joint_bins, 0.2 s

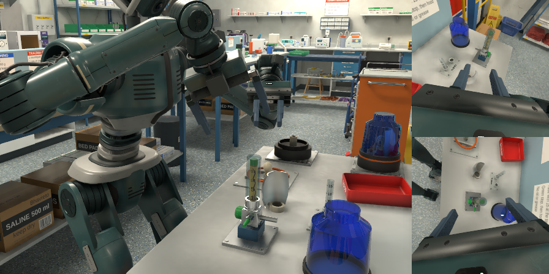R joints 88 48 -63 106 -76 86 116, 453 -127 263, 13 48 -87, 79 47 38, 110. L joints 35 42 -22 135 -108 75 2, 404 86 209, 41 -71 -57, -87 -49 -2, 45. Torso joints 380. Base. Camera 875 -748 433, -60 75 -27, 78 62 0

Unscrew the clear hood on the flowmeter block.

144 104 108 110 118 153 197 255 137 113 109 126 111 133 139 103 128 128 128 128
